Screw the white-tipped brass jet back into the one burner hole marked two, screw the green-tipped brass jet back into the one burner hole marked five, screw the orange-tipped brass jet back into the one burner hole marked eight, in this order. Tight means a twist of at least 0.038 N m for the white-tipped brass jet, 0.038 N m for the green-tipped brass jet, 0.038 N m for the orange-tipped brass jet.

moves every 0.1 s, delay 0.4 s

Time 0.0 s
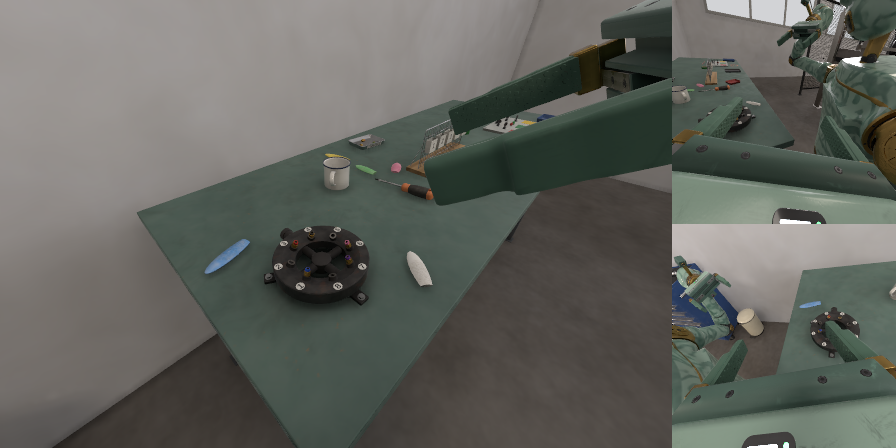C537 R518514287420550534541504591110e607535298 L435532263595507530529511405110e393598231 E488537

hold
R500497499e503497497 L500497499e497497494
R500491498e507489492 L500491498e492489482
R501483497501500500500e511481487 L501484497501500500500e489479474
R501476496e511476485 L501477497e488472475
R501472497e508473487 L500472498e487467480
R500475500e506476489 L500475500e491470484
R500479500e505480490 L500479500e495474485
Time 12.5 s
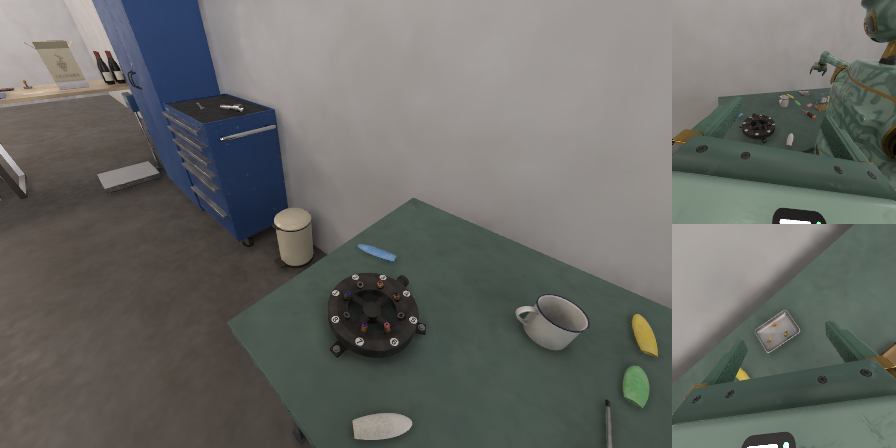C537 R696574274560579516526500403110e629545200 L433532276595507530530511405110e379589220 E488537

B499488514
B499491510
B499494507
hold
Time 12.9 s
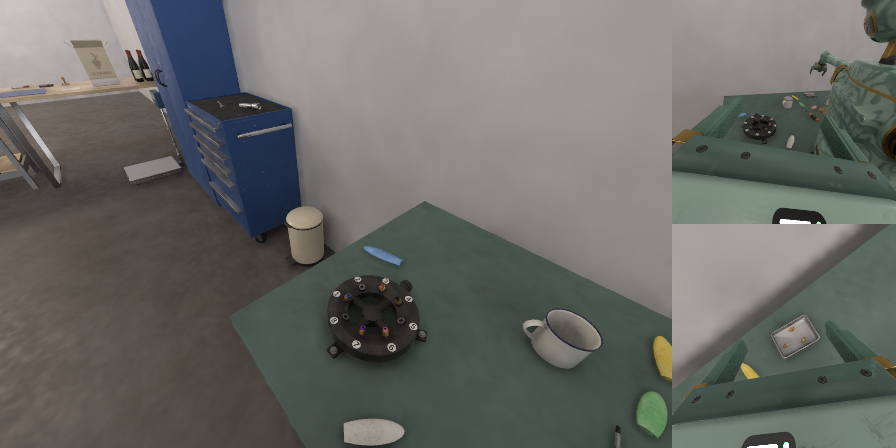C537 R696574274560579516526500403110e630545200 L433532276595507530530511405110e379589219 E488537

hold
hold
hold
hold
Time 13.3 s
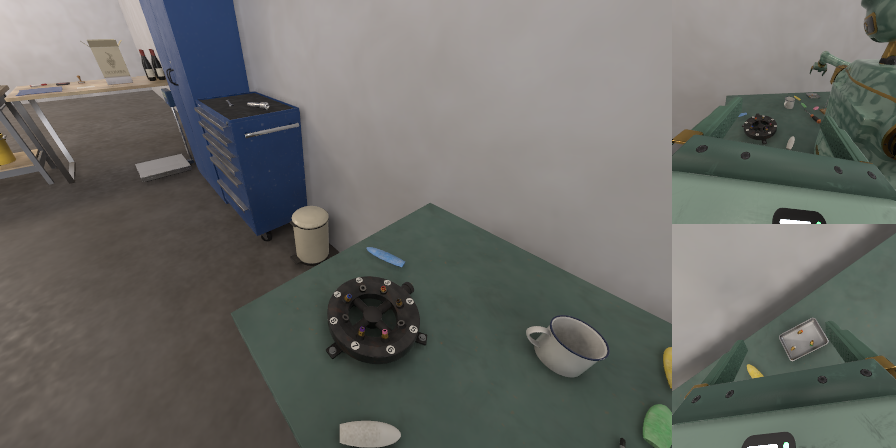C537 R696574274560579516526500403110e630545201 L433532276595507530530511405110e380589219 E488537

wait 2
E496501
E478503
E447507
E412512
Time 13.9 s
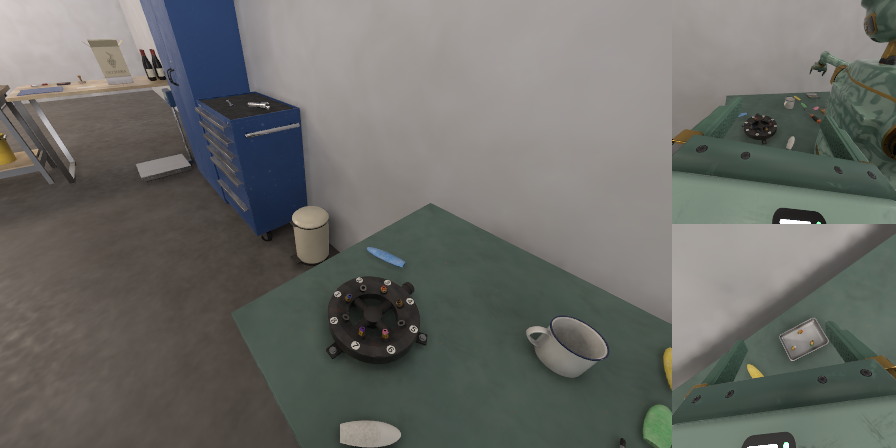C537 R696574274560579516526501403110e631545201 L433532276595507530529511405110e380589219 E488537

E384516
E370518
E373517
E392514
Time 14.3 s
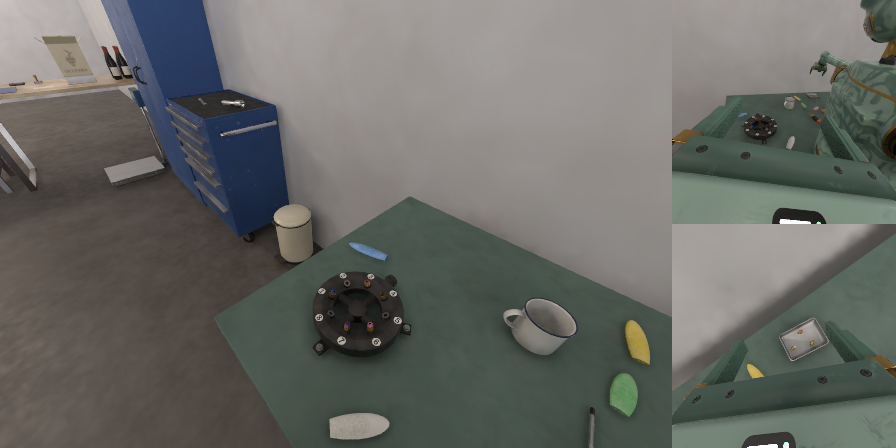C538 R689573298557579523537501407110e633545217 L427532267591507542541511409110e382588204 E481538

E424510
hold
hold
hold
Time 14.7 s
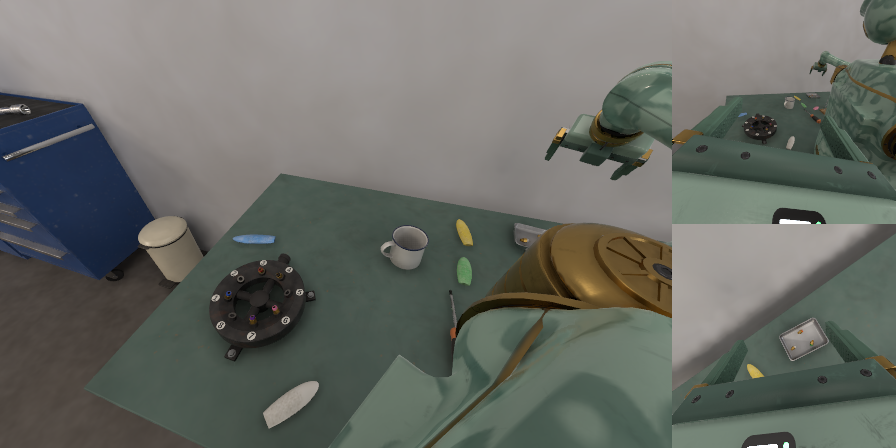C542 R627572383537579549579501439110e619543286 L417530224557507582581511443110e410587147 E451542

hold
hold
hold
hold
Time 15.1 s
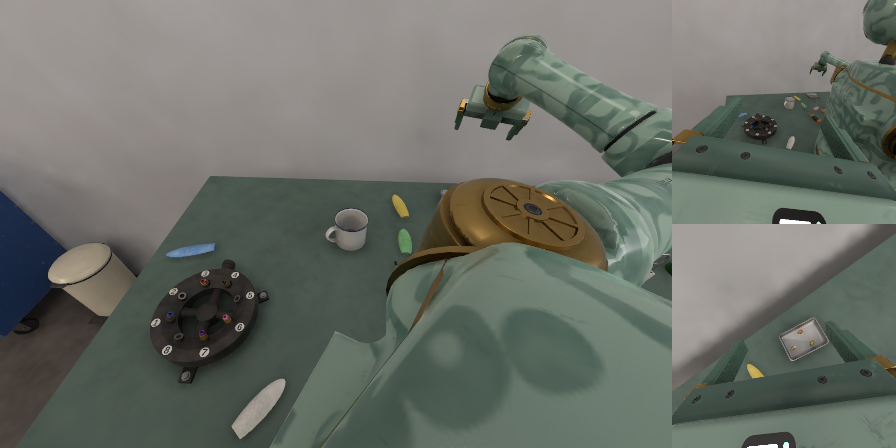C544 R593571405527579556590501456110e605543308 L419529208539507592591511460110e428586130 E439544

R500505499498498500460
R500512498497496500460
R500521496495493500460
R501528495492491501460
R500534495491489501464e499513500
R500537496491487501500
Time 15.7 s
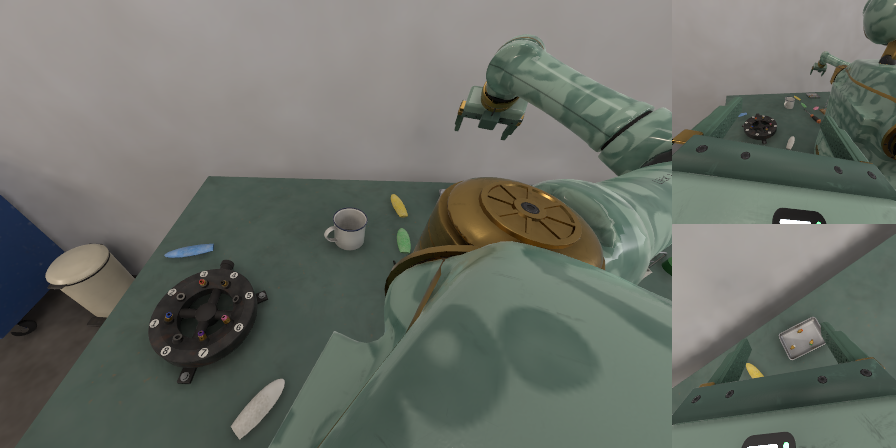C544 R593573405526580555591500458083e605543309 L419529207539507592591511460110e428586130 E439544

R500538496491486501500
R500538496491486502500
R500538497492487502500e497516504
R500537498492487502500
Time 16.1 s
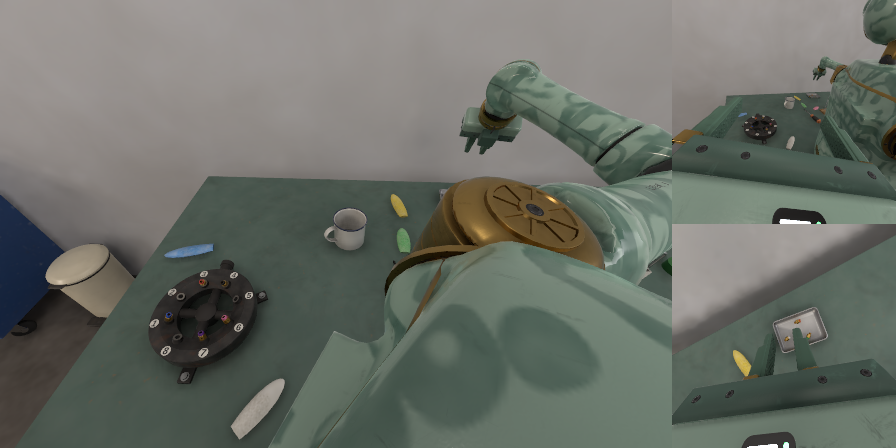C544 R593586403518586549596496472025e605546308 L419529207539507592591511460110e428586130 E439544

R500535499493487502500
R500531499494488502500
R500524500496491502500
R500516501497494502500
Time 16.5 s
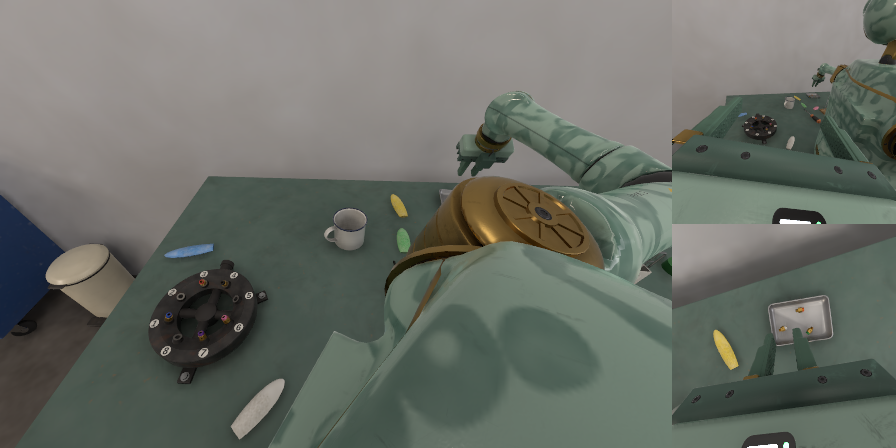C544 R593602402506592539600496492025e604552309 L419529207539507592591511460110e428586130 E439544

R500507501
hold
hold
hold
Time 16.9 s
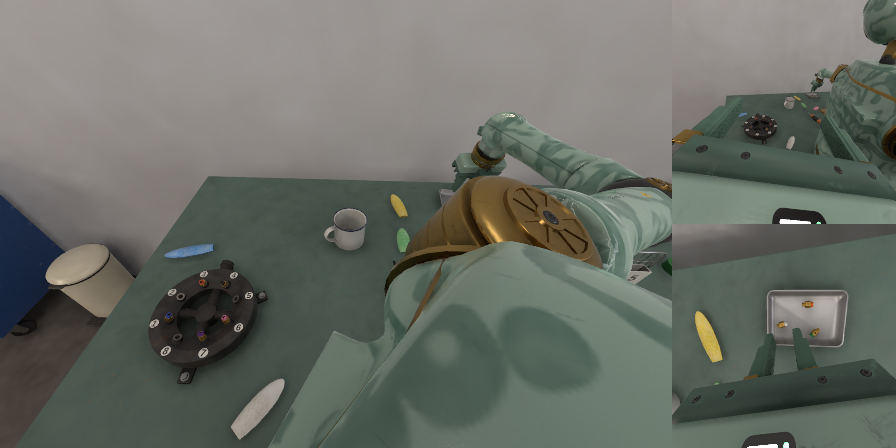C544 R593614402498595532600499508025e601557312 L419529207539507592591511460110e428586130 E439544

hold
R499504502500499500500
R499509504500497500500
R499514505500497500500e494511507
R498517506500497500500
R498519506500497500500
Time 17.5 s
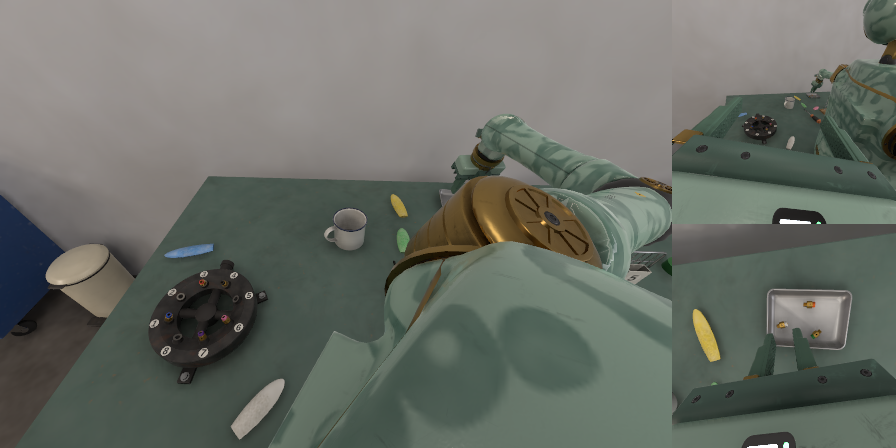C544 R593615402497595531600500509025e601557313 L419529207539507592591511460110e428586130 E439544

R499519504
R500517502500499500500
R500513500
R500510500
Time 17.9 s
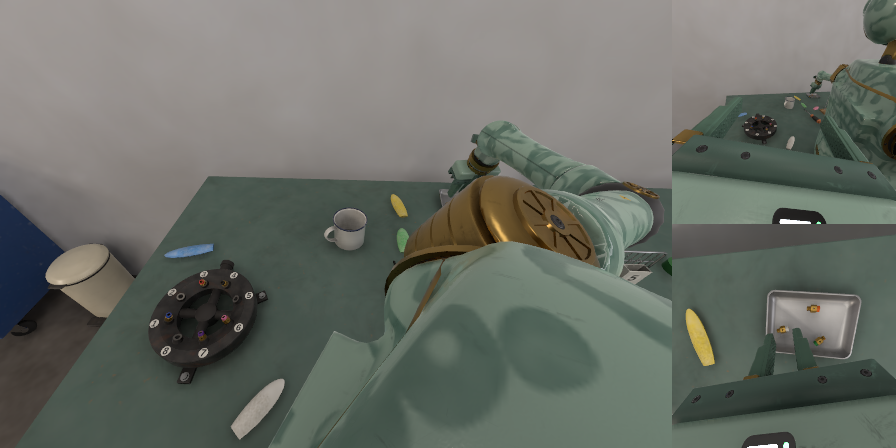C544 R592621404495595530599500514025e599561315 L419529207539507592591511460110e428586130 E439544

R500507500
R500504500
hold
hold
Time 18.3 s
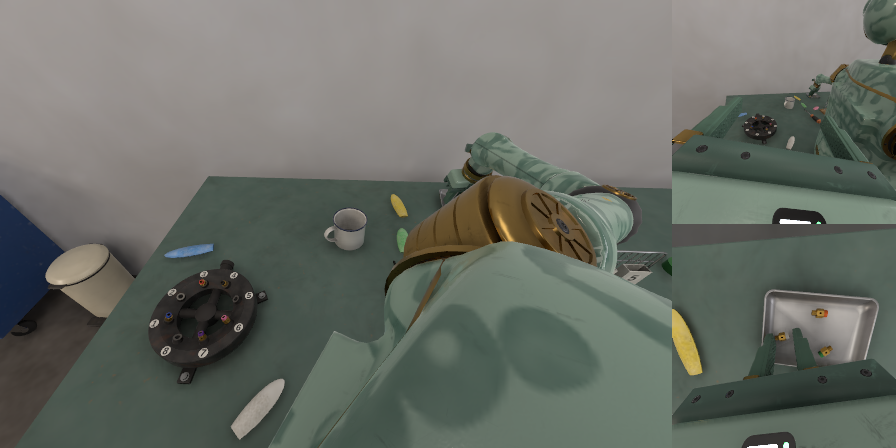C544 R592628406495595530599500516025e597564317 L419529207539507592591511460110e428586130 E439544

R500500500500500500475
hold
hold
hold
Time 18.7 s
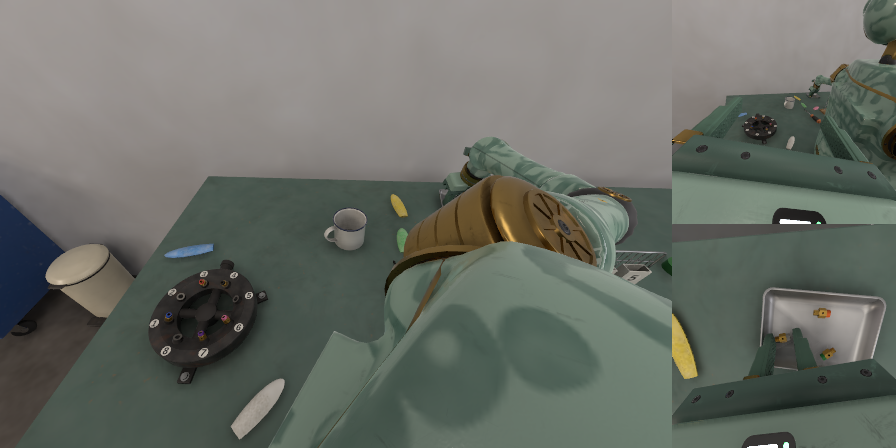C544 R592630406495595530599500516025e596564317 L419529207539507592591511460110e428586130 E439544

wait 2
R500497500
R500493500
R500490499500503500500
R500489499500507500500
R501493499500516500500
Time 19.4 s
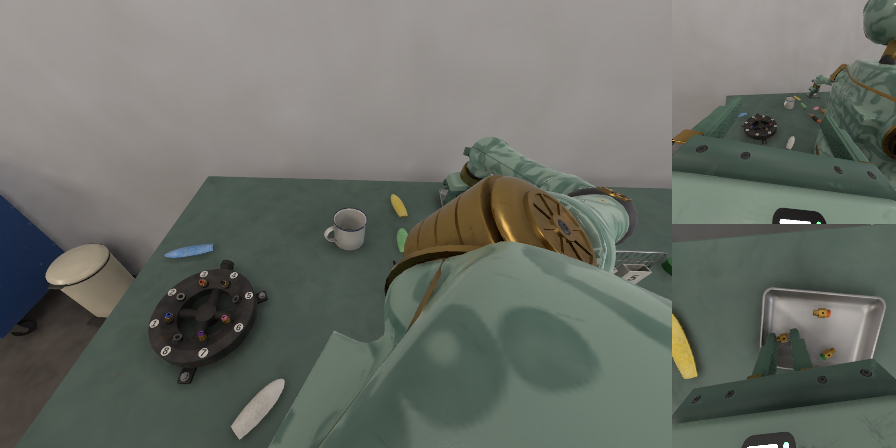C544 R592630406495595530599500516019e596564317 L419529207539507592591511460110e428586130 E439544

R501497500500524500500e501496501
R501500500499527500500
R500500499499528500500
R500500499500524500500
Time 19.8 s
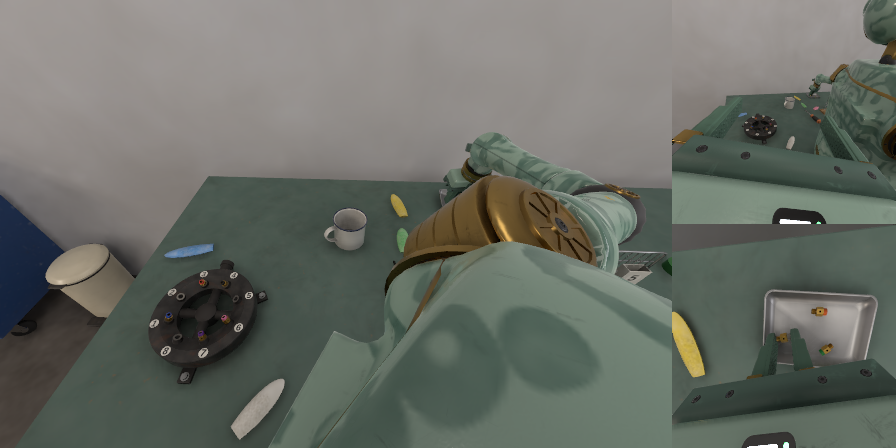C544 R592627405496595531599500511020e597562317 L419529207539507592591511460110e428586130 E439544

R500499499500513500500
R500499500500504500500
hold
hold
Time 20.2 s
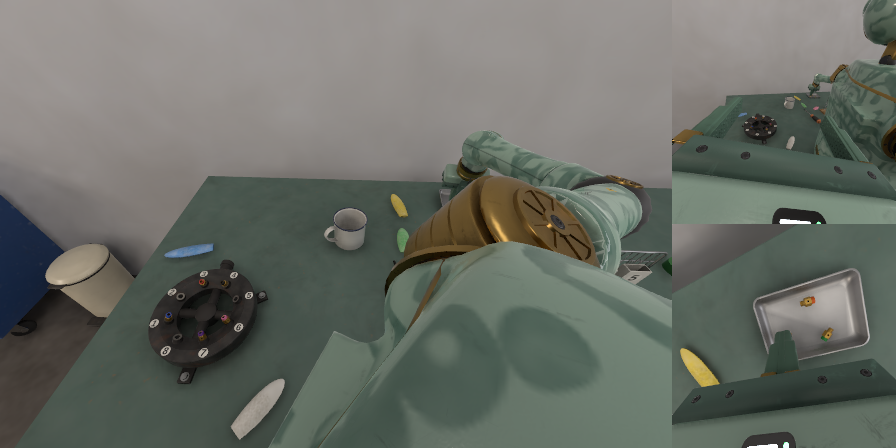C544 R592626405508595529596500473000e597559318 L419529207539507592591511460110e428586130 E439544

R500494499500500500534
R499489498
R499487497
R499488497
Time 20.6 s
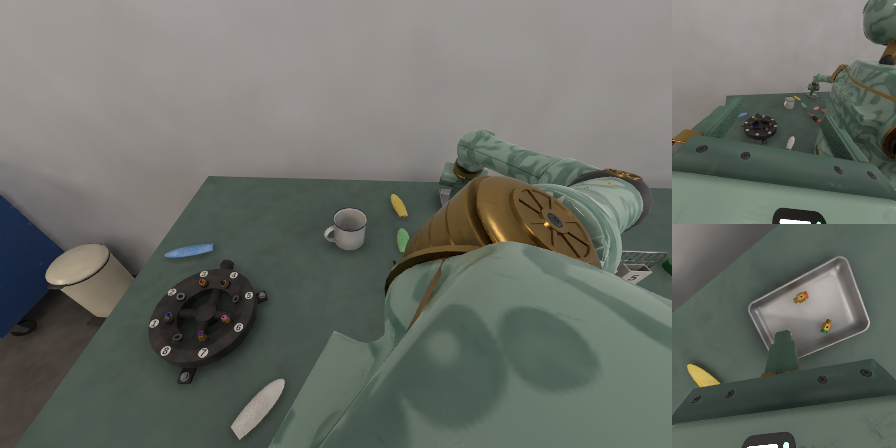C544 R592626405512595529592500462000e597558319 L419529207539507592591511460110e428586130 E439544

R500493498
R500497500
hold
R500500500
